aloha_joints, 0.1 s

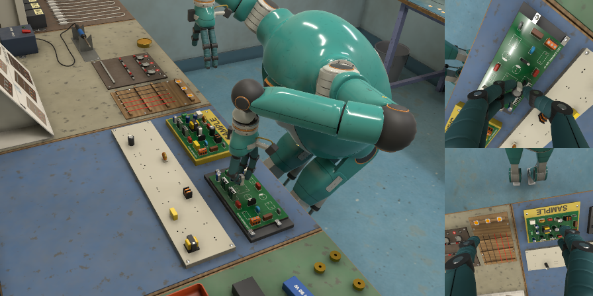R joints 145 64 -70 119 125 -98 1, 361 -86 207, 0 0 -100, 0 100 0, 126, tips 0 -75 146, 12 74 147, -12 74 147. L joints 128 106 -87 124 -71 89 81, 408 336 83, -3 -3 -100, 81 59 -4, 9, tips 0 14 146, 12 -12 147, -12 -13 147. Torso joints 328. Base. Camera 802 1104 834, -32 -72 -61, -93 37 5
[2.241, 1.844, -1.518, 2.157, -1.235, 1.553, 1.414, 0.07, 0.000, 0.014, 0.146, 0.012, -0.012, 0.147, -0.012, -0.013, 0.147, 2.522, 1.119, -1.225, 2.072, 2.185, -1.705, 0.015, 1.00, 0.000, -0.075, 0.146, 0.012, 0.074, 0.147, -0.012, 0.074, 0.147, 0.328, 0.000, 0.000, 0.000]

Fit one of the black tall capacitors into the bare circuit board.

[2.205, 1.906, -1.529, 2.207, -1.255, 1.525, 1.389, 0.00, 0.000, 0.011, 0.145, 0.012, -0.010, 0.146, -0.012, -0.011, 0.146, 2.522, 1.119, -1.226, 2.071, 2.184, -1.706, 0.014, 1.00, 0.000, -0.075, 0.146, 0.012, 0.074, 0.147, -0.012, 0.074, 0.147, 0.328, 0.000, 0.000, 0.000]
